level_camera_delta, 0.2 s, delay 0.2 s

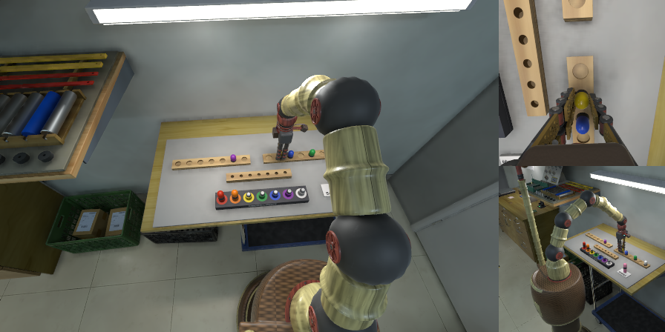R 146 809 606, 1 100 0, -9 0 100, 26. Camera 861, 0 83 55, 100 0 0

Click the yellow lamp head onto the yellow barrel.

R499490500500500500474
